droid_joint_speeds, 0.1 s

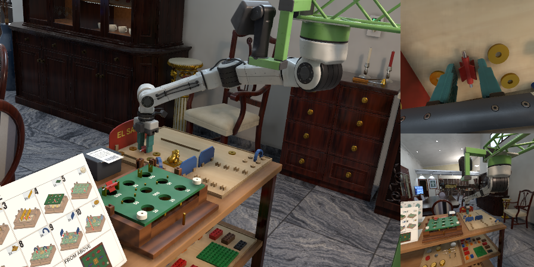R joints 23 79 -109 61 89 -68 -46, 975 15 29, 0 0 -100, -100 6 0, 36. Torso joints 479. Base. Camera -62 1319 720, 48 -80 -35, -84 -54 8

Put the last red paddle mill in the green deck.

[-0.01, -0.01, 0.00, -0.03, 0.00, 0.00, -0.01, 0.62, -0.001, 0.000, 0.000, 0.00]
